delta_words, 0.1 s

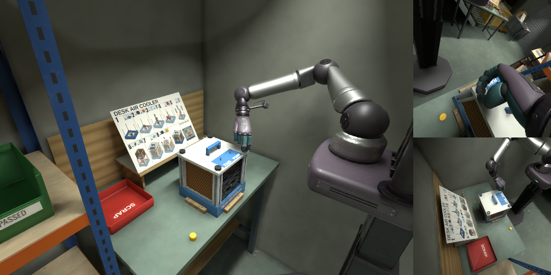R 176 484 855, 1 100 -1, -5 -1 -100, 17, tips 10 30 123, 24 59 125, 6 65 125, -10 43 56, -22 42 51. Base. Camera 735, 0 46 89, 100 -1 0

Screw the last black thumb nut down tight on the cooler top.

R left 2 up 3 ccw 3 close 13t499500500i500499500m500499500r499499500l500500500 B500500500
